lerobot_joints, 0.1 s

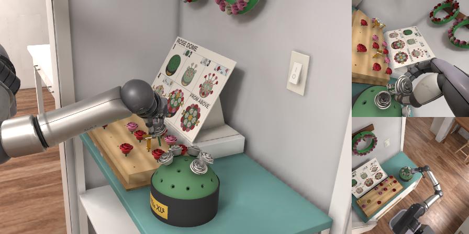R joints 127 104 70 96 -51 -71 -60, 415 -386 1087, 28 22 -94, 60 72 35, 35, tips 13 12 105, 20 59 106, 5 61 106, -8 37 46. Torso joints 800. Base. Camera 35 -1230 1503, 42 82 -39, 89 -45 3
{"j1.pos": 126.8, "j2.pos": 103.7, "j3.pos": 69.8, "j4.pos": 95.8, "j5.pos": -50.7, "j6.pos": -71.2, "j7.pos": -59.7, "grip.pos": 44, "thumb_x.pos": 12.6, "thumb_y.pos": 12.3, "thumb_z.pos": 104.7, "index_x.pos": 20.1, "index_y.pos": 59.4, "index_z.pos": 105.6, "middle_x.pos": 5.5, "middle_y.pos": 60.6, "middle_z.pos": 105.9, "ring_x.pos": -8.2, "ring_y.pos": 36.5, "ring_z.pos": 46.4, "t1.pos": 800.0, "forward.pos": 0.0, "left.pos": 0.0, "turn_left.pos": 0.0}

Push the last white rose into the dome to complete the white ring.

{"j1.pos": 126.8, "j2.pos": 100.9, "j3.pos": 64.9, "j4.pos": 80.7, "j5.pos": -44.0, "j6.pos": -72.7, "j7.pos": -70.8, "grip.pos": 25, "thumb_x.pos": 13.4, "thumb_y.pos": 24.1, "thumb_z.pos": 102.8, "index_x.pos": 19.5, "index_y.pos": 54.0, "index_z.pos": 104.5, "middle_x.pos": 5.3, "middle_y.pos": 54.2, "middle_z.pos": 104.2, "ring_x.pos": -8.2, "ring_y.pos": 36.1, "ring_z.pos": 46.8, "t1.pos": 800.0, "forward.pos": 0.0, "left.pos": 0.0, "turn_left.pos": 0.0}
